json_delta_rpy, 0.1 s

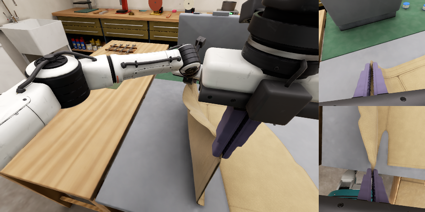R 290 -91 1099, 0 1 -100, -13 -99 -1, 4. L 703 -93 985, 70 -24 -68, -32 -95 1, 7. Base. Head 6 43. Camera 152 8 1322, 73 7 -68, 10 -100 0

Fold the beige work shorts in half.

{"right": {"position": {"x": -1.2, "y": -11.0, "z": 4.3}, "grip": 0.00}, "left": {"position": {"x": -1.9, "y": -9.0, "z": 5.3}, "rotation": {"roll": -0.2, "pitch": -0.6, "yaw": -0.6}, "grip": 0.04}}
